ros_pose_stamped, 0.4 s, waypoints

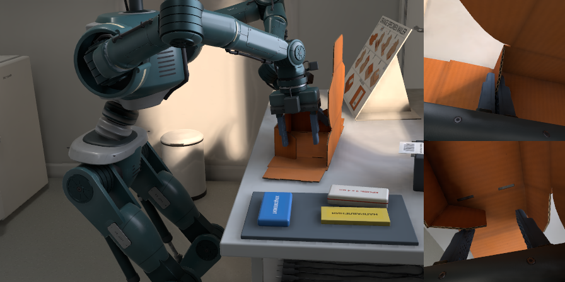R 495 -151 887, 13 -1 -99, 99 -3 13, 63. L 532 89 869, 73 -2 -68, -3 -100 0, 2. Base. Camera 693 -1413 1296, -30 90 -30, 95 30 -5
right_pose: {position: {x: 0.4952, y: -0.1509, z: 0.8874}, orientation: {x: 0.717, y: 0.695, z: 0.043, w: 0.047}}
right_gripper: {position: 0.0630}
left_pose: {position: {x: 0.5322, y: 0.0891, z: 0.8689}, orientation: {x: 0.916, y: -0.013, z: 0.401, w: 0.007}}
left_gripper: {position: 0.0021}
base: {forward: 0.0000, left: 0.0000, turn_left: 0.000}

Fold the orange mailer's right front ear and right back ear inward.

right_pose: {position: {x: 0.5039, y: -0.1587, z: 0.8874}, orientation: {x: 0.714, y: 0.692, z: 0.095, w: -0.052}}
right_gripper: {position: 0.0878}
left_pose: {position: {x: 0.5298, y: 0.0900, z: 0.8569}, orientation: {x: 0.915, y: -0.009, z: 0.402, w: 0.008}}
left_gripper: {position: 0.0000}
base: {forward: 0.0005, left: 0.0006, turn_left: -0.001}
